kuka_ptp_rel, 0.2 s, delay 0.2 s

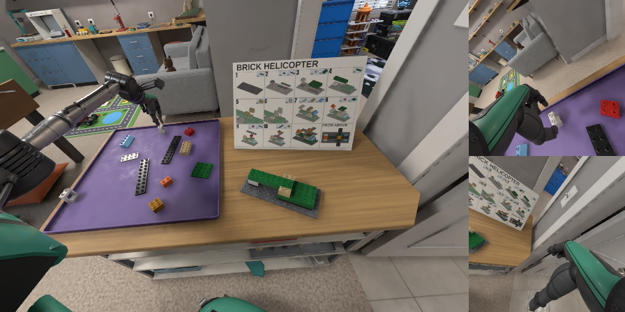R joints 77 79 -13 128 -89 107 -137, 390 -303 357, 0 0 -100, 100 -1 0, 96, tips 15 -12 123, 21 106 124, 4 106 125, -13 107 122, -28 104 102. L joints 77 65 -58 62 62 -58 26, 630 581 81, -1 -1 -100, -87 -48 1, 29, tips 15 -17 124, 14 -77 125, 6 -44 74, -10 -40 66, -22 -39 59. Torso joints 166. Base. Camera 180 33 459, 63 30 -71, 36 -93 -8

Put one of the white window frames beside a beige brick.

R: PTP_REL {A1 0.05, A2 -0.09, A3 -0.07, A4 -0.03, A5 -0.08, A6 0.05, A7 0.00}
L: PTP_REL {A1 0.01, A2 -0.28, A3 0.10, A4 -0.59, A5 0.22, A6 0.05, A7 -0.30}
L: GRIP(28.7)
